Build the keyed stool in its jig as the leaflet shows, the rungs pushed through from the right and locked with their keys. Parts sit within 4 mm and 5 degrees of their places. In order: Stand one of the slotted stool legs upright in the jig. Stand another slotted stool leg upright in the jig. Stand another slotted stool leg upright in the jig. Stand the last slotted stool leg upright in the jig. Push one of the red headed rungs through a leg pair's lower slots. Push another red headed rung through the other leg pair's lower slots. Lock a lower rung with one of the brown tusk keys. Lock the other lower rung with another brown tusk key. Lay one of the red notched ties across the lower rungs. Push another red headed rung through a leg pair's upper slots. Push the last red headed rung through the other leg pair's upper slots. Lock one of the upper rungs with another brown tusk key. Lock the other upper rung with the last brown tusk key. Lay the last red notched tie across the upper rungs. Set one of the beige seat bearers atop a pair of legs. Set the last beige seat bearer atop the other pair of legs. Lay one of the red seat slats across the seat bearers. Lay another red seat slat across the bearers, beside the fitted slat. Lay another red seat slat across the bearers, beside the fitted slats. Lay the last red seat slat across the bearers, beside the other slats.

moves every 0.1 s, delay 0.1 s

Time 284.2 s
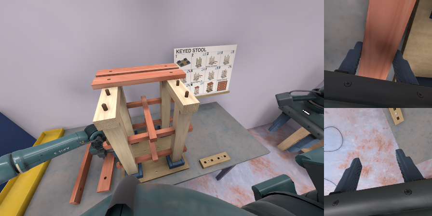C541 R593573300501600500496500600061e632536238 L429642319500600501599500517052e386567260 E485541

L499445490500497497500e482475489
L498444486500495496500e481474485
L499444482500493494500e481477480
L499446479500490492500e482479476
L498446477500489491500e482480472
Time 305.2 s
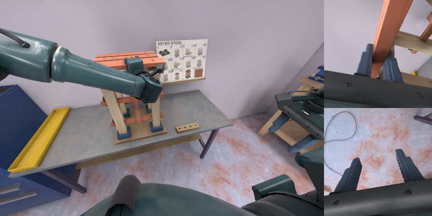C541 R593573300501600500496500600061e632536239 L462536366446494584498600505018e433506288 E485541

L500502501
L500499501496499499500
L499496501
L499496500499499500500
L500497500500499500500
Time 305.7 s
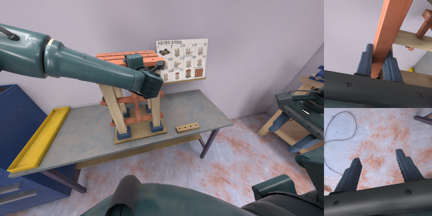C541 R593573299501600500496500600061e632536238 L462535365445501584500600499018e432504286 E485541

hold
hold
L500502500
L500504500
L500505500
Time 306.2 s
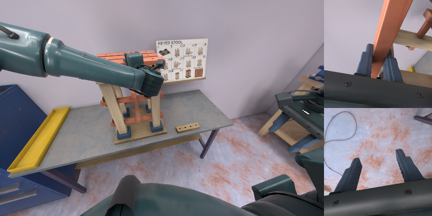C541 R593573299501600500496500600061e632536238 L462536365444501583500600499018e433505287 E485541

L500506500
L500511500
L500515500
L500520500
L500523500
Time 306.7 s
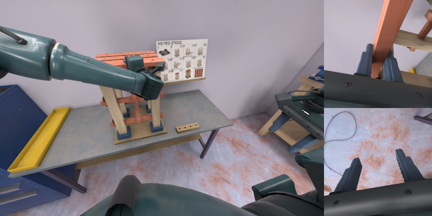C541 R593573300501600500496500600061e632536239 L461536366444496583498600504018e433506288 E485541

L500524500
hold
hold
L500518501
L500512501
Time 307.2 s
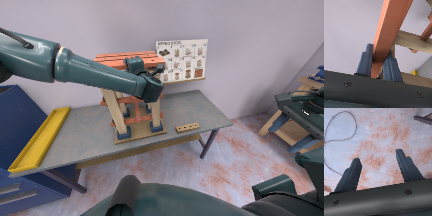C541 R593573300501600500496500600061e632536239 L461536366444493583497600507018e433507289 E485541

L500505501
L500500501
L500499501497500499500
L500499502
L500500502
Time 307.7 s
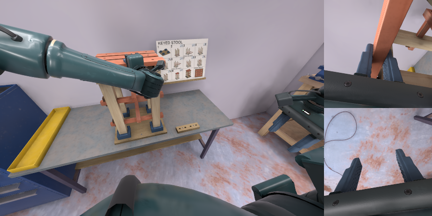C541 R593573299501600500496500600061e632536238 L462536366444500583500600499018e433505287 E485541

L500502501
L500505500
L500506500
hold
hold
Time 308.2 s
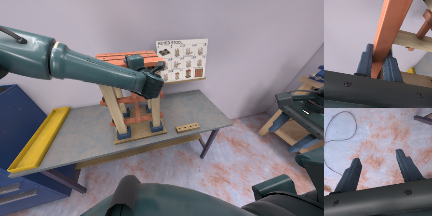C541 R593573299501600500496500600061e632536238 L462538366444500583500600500018e433506287 E485541

hold
L499504499
L499509499
L500511499
L500509499
